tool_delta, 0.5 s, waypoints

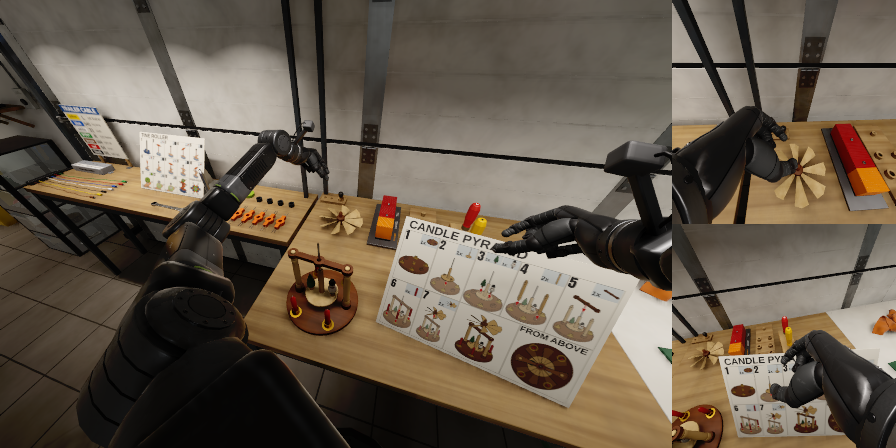R 290 268 279, -46 77 45, 70 0 71, 21, tips 15 21 124, 15 72 126, 6 44 75, -10 40 66, -21 39 59. L -38 368 722, 60 80 -2, -4 1 -100, 19, tips 15 -23 125, 15 -70 126, 6 -43 74, -10 -40 66, -22 -40 59. Base. Head 44 39. Camera 602, -1 64 77, 100 1 0

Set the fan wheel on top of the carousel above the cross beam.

R500500500500500500501t500500500i500500500m500500500r500500500l500500500 L425485641506501490499t500500500i500501500m500500500r500499499l500500499 B500500500
